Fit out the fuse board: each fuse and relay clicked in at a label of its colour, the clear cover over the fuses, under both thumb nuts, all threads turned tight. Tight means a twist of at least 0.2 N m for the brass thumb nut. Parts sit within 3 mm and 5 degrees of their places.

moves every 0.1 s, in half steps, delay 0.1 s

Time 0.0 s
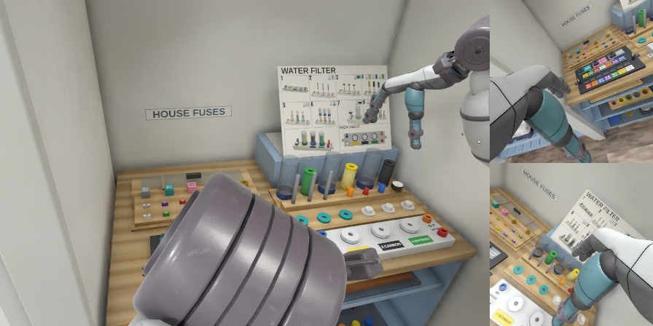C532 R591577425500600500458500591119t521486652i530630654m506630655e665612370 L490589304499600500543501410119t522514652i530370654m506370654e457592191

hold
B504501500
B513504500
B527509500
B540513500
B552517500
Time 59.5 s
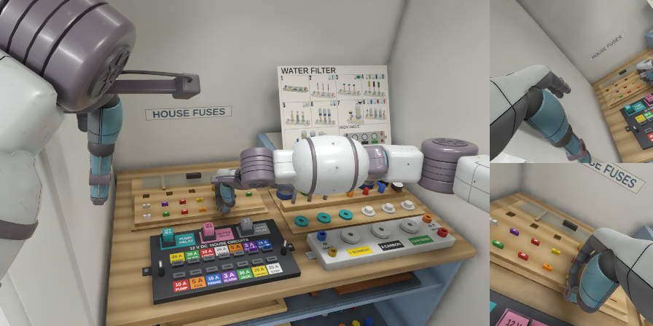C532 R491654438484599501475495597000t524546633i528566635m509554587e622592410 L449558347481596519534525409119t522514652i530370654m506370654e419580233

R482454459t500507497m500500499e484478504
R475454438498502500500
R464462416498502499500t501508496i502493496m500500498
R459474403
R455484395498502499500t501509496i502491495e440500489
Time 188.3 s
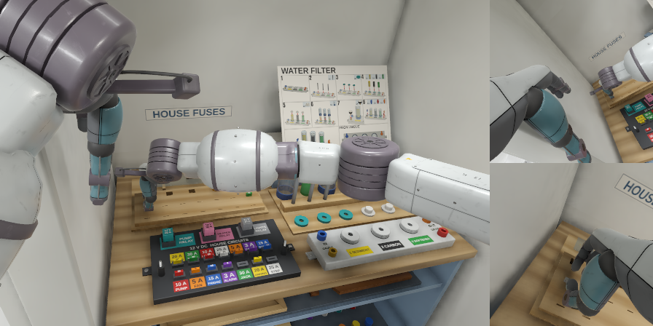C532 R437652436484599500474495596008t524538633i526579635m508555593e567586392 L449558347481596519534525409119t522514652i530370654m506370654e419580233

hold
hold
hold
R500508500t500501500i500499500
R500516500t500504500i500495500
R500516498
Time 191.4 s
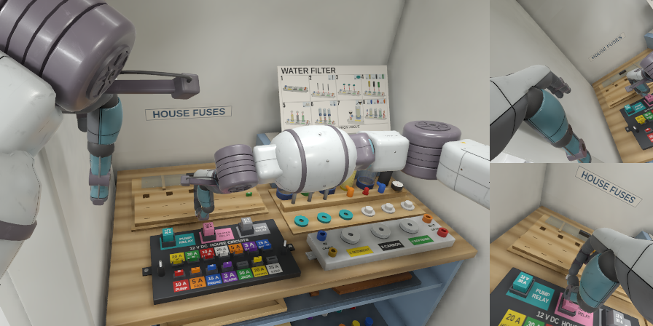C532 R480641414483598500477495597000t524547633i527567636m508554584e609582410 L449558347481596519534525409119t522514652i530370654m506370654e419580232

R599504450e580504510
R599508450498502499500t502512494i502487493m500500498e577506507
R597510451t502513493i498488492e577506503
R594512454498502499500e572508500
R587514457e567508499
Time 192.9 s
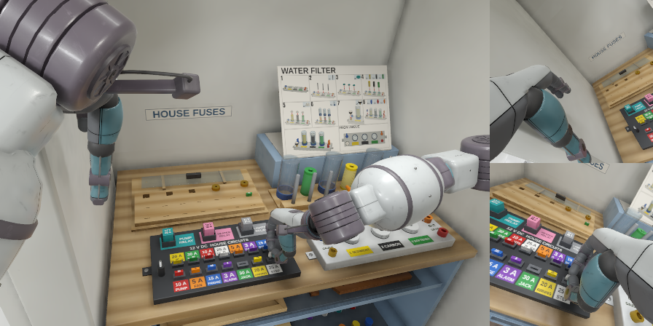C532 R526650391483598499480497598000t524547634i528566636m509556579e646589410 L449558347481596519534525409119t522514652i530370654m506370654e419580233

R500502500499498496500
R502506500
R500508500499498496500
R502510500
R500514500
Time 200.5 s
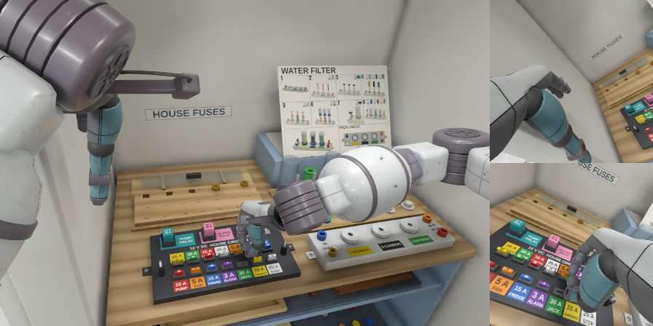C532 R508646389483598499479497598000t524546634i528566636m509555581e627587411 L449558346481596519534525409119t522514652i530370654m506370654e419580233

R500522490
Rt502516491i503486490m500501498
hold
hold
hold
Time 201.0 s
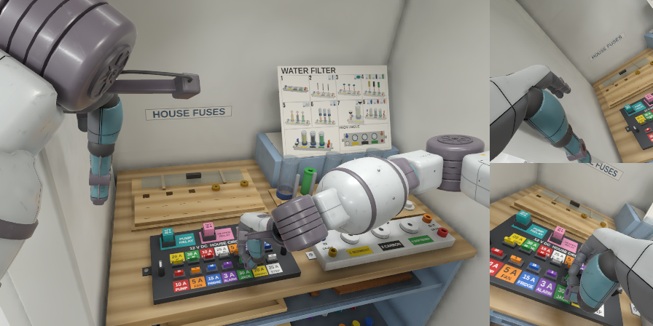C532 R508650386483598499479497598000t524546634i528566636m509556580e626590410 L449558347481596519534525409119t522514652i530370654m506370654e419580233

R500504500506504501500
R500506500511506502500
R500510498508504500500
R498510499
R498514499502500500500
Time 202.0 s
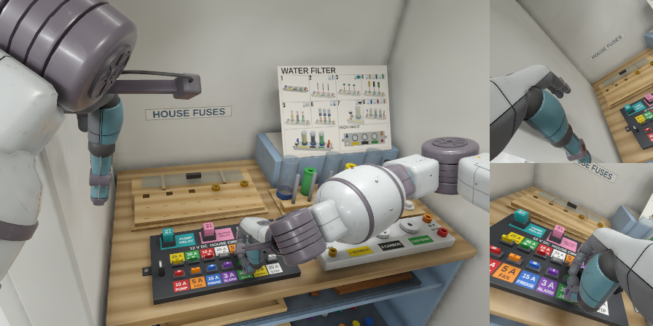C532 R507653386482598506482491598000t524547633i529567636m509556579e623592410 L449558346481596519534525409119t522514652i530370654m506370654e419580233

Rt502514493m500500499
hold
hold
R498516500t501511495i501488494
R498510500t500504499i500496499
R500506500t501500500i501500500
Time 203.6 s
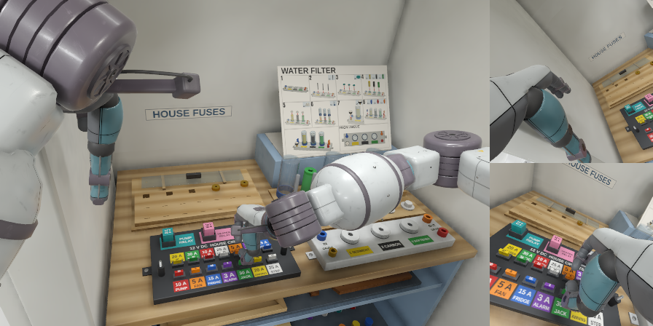C532 R504646392482598505483492598012t524535633i526581635m509554589e623587411 L449558346481596519534525409119t522514652i530370654m506370654e419580233

R456484594500500498500e490482502
R455488599m500501501e486484501
R453490601500500500500e484486500
R453492601m500500501e482490500
R455496599499500502500e473492498
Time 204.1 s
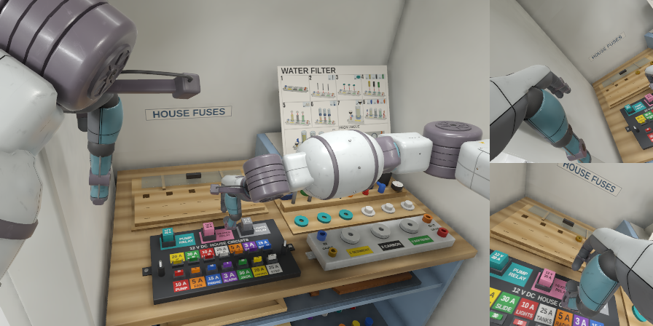C532 R494642415484599503483494598012t524535633i526581635m509555592e620582411 L449558347481596519534525409119t522514652i530370654m506370654e419580233

R455500599e470496497
R453498601500502502500e464496494
R453502599e457498493
R453504599500500500500e451498491
R453508599e446502488
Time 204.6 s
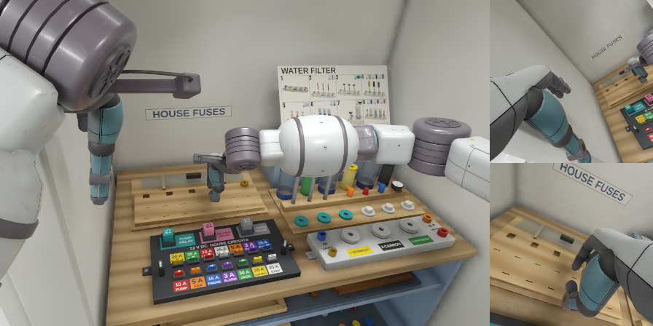C532 R483641441484599502484495599012t524535633i526581635m509554593e611580410 L449558347481596519534525409119t522514652i530370654m506370654e419580233

R453506599e441502485
R456512594502502501500e439506483
R459514588e436506480
R464516576e438506479
R470516564500500502500
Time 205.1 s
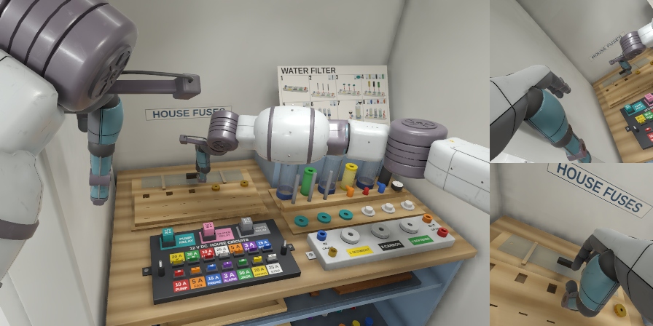C532 R472644465485599501484497599012t524535633i526581635m509554593e596581406 L449559347481596519534525409119t522514652i530370654m506370654e419580233

R476522549
R482524537
R488524521502502500500
R496520509
R498512500
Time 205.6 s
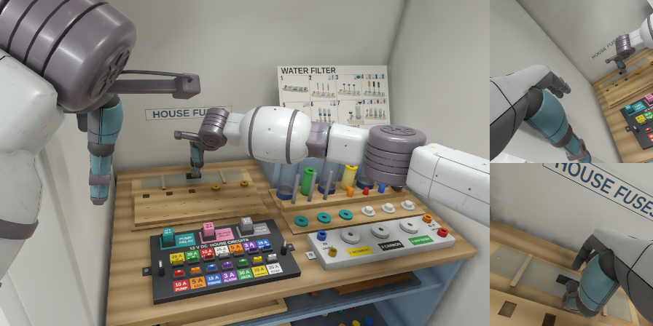C532 R466649477484599500484498599012t524535633i526581635m509554593e584583401 L449558347481596519534525409119t522514652i530370654m506370654e419580233

hold
hold
R500508500t500502500i500499500
R500516500t500505500i501495500
R500520500
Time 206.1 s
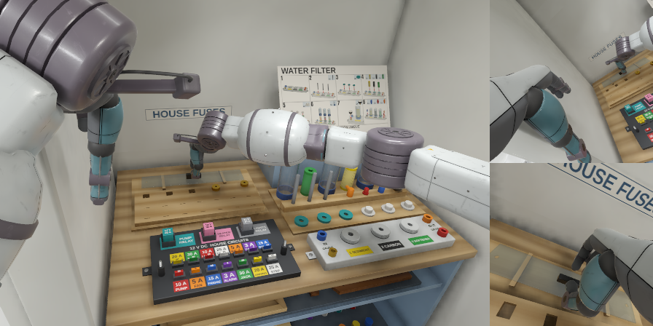C532 R466651477485599501485497599012t524535633i526581635m509554593e583584401 L449558346481596519534525409119t522514652i530370654m506370654e419580233

R500518500i501495500
R500512500i500495500
R500508500t500502500
Rt500502500i500495500
Rt500504500i501495500
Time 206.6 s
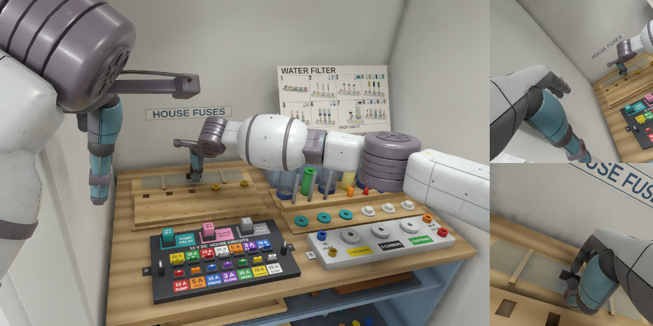C532 R466654477485599501485497599003t524540633i527573635m509554593e582586400 L449558347481596519534525409119t522514652i530370654m506370654e419580233

Rt500504500i500498500
Rt500501499m500500499
Rt500502498i500498498m500500497
Rt501504497i501495497m500499496
Rm500500496
Rt501505498i501495498m500500496
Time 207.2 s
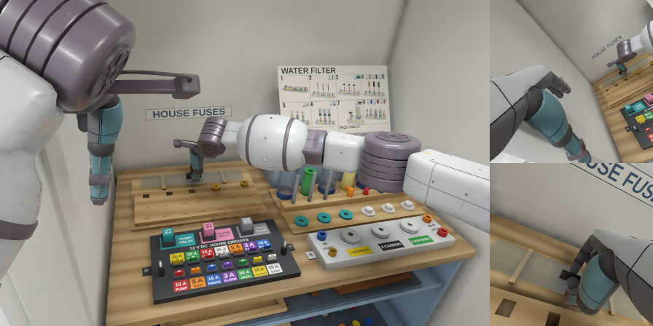C532 R466655477485599501485497599000t524542633i527571635m509554591e582586400 L449558347481596519534525409119t522514652i530370654m506370654e419580233

R500498500m500500496
R500488500m500500496
R501476498m500500496
R503458493e512474509
R508448482t501506498i501495498m500500496e522470517
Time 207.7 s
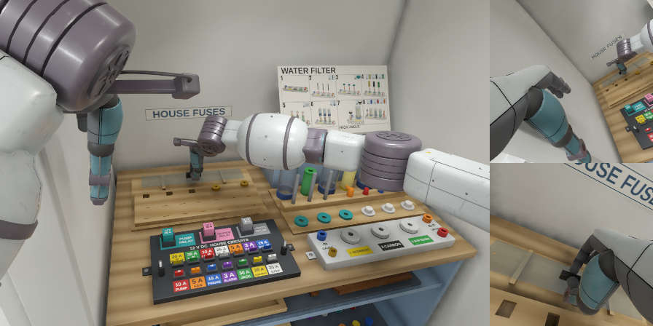C532 R466652477485599501485497599000t524542633i527570635m509554584e583585401 L449558347481596519534525409119t522514652i530370654m506370654e419580233

R514444456e545470525
R526456426e562480529
R532462406t500505498m500501498e570482529
R536468397e565484524
R538480391498500499500e558490520
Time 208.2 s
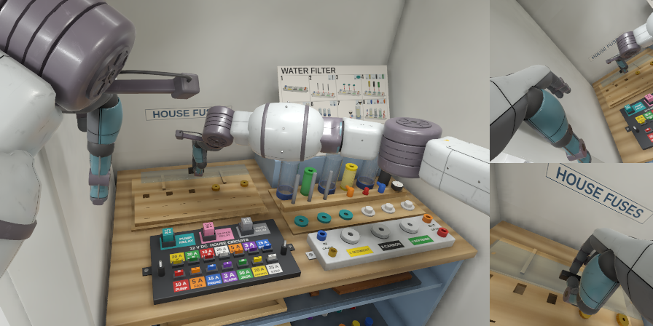C532 R471641464484599502485496599000t524543633i527570635m509554580e595579406 L449558347481596519534525409119t522514652i530370654m506370654e419580232

R538482391e551492515
R538490389497500497500e542498511
R538492391e535498508
R538494389e530498507
R540496388e524500505
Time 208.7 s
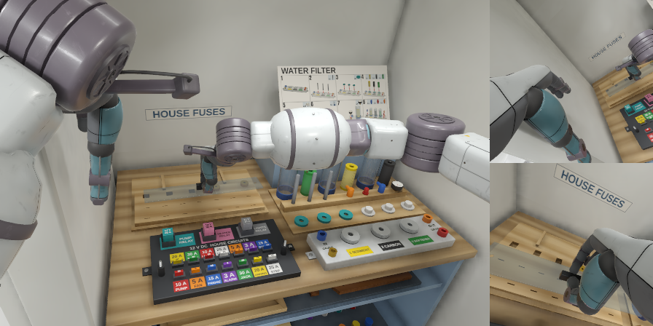C532 R480637436484599502485496599000t524543633i527570635m509555579e608578410 L449558347481596519534525409119t522514652i530370654m506370654e419580233

R540498388e517504502
R538500391e513504501
R536506391e506506501
R534506398
R530508409
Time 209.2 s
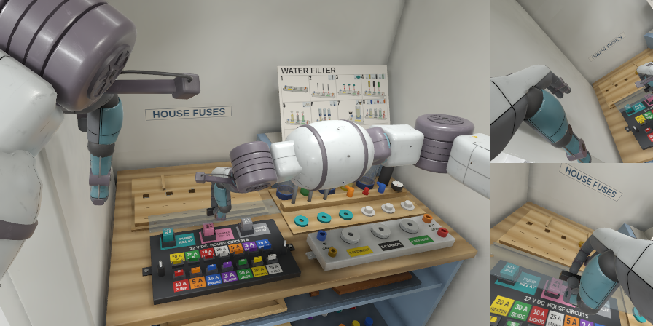C532 R490636409484599502485496599000t524543633i527570636m509555579e614578411 L449558347481596519534525409119t522514652i530370654m506370654e419580233

R527512420499500496500e491512498
R522514435e489508496
R515514451e489508496
R509514469
R504516483
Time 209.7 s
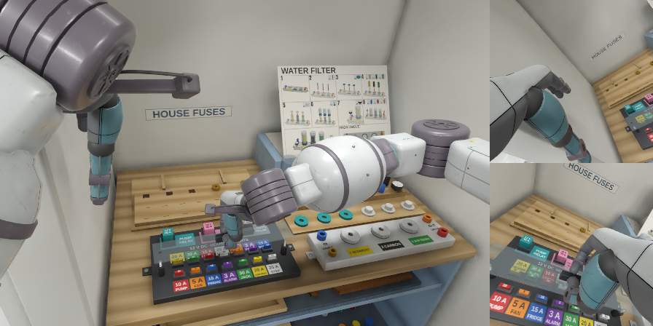C532 R496639390485599502485496599000t524543633i527570636m509555579e612581410 L449558347481596519534525409119t522514652i530370654m506370654e419580233

R501510494
hold
hold
hold
R500498500502500500500
R500498498506502501500
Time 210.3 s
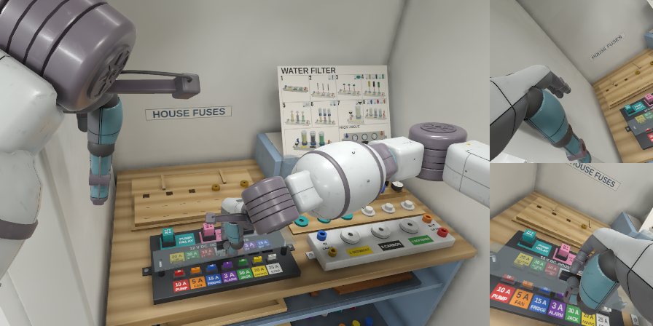C532 R497641388486599502485496599000t524543633i527570636m509555579e612583410 L449558347481596519534525409119t522514652i530370654m506370654e419580233

R500500498508504500500
R500500498508504500500t502505499i501494497m500501499
hold
hold
R500500500502500500500
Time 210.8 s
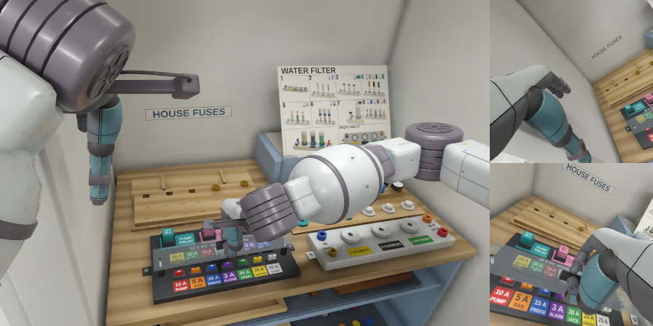C532 R496641388486599507487491599000t524543633i528570635m509556578e610583410 L449558346481596519534525409119t522514652i530370654m506370654e419580233

hold
hold
R500500500498498499500
R500500500496496499500
R500498502496494499500
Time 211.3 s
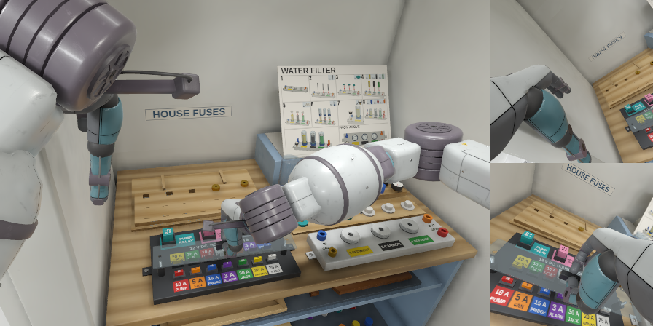C532 R496641388486599507487491599000t525543634i528570635m509556578e609583410 L449558347481596519534525409119t522514652i530370654m506370654e419580233

R502498501496494499500
R502498501496496499500
R500500500
hold
hold
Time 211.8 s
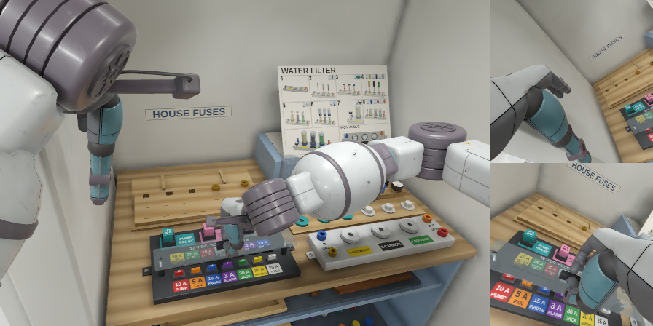C532 R497641388487599504483494598000t525543634i528570635m509556578e611583410 L449558347481596519534525409119t522514652i530370654m506370654e419580233

hold
R500502500500498498500
R500502500501498498500
R500504500
hold
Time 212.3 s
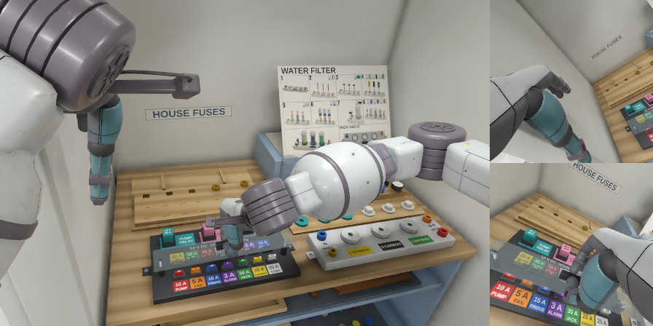C532 R497642388488599504482494598000t525543634i528570635m509556578e611583410 L449558347481596519534525409119t522514652i530370654m506370654e419580233

R500504500
R500502498
R501504498
R501504498
R502504500499500502500e504496501
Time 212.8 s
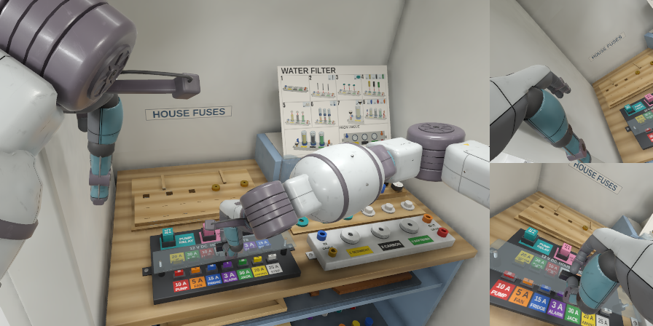C532 R497642387488599504482494598000t525543634i528570635m509556578e611583410 L449558347481596519534525409119t522514652i530370654m506370654e419580233

R502504501
R501502506
R499502504500498500500
R498502500
R497502497500500502500
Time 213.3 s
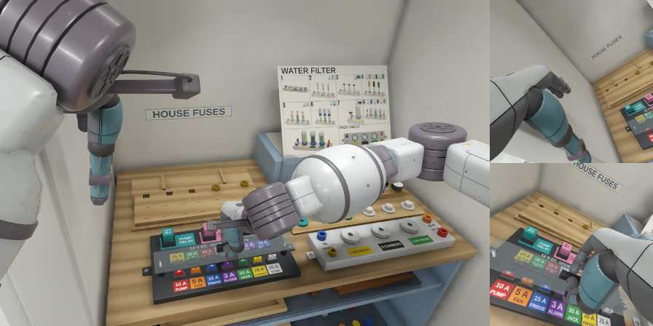C532 R497644388487599503482494598000t525543634i528570635m509556578e612583410 L449558347481596519534525409119t522514652i530370654m506370654e419580233

R499502494500504502500
R501502496500504500500
R502502500
R502504501500498500500
R502506501
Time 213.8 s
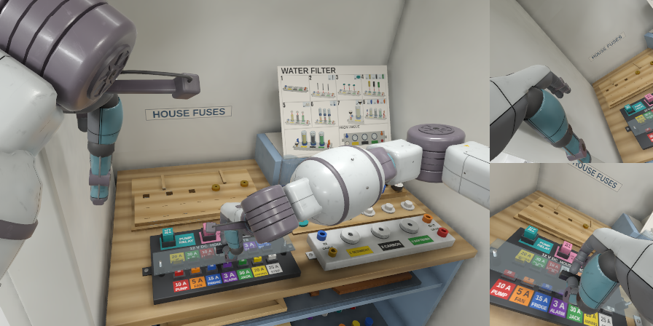C532 R497644387487599504483494598000t525543634i528570636m509556578e611584410 L449558347481596519534525409119t522514652i530370654m506370654e419580233

R500510502
R498510500499500502500
R498510500
R500508500
hold
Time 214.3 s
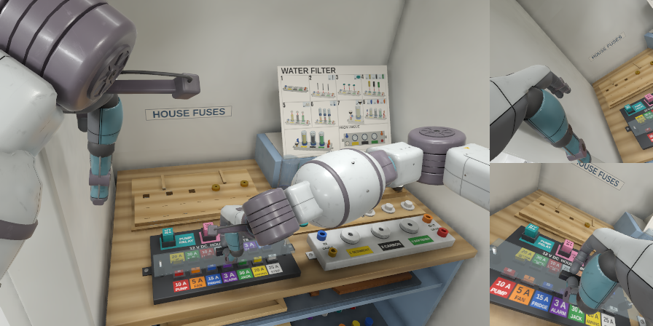C532 R497647388486599503482494598000t525543634i528570636m509556578e612586410 L449558347481596519534525409119t522514652i530370654m506370654e419580233

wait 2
R500502500t500503499i500497499
Rt500501500i500499500
Rt500499500i500501500
hold
Rt500499500i500501500
Rt500498500i500501500
Rt500495500i499505500
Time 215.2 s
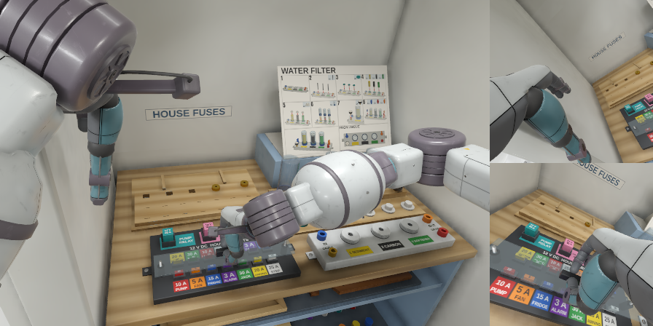C532 R497647388485599503482494598002t524541634i527572636m509556578e613586410 L449558347481596519534525409119t522514652i530370654m506370654e419580233

Rt500491499i499511499m500499506
Rt500490501i498512499m500497509
Rt500492500i499510500m500499510
Rt500497500i499505500m500500508
Rm500501506
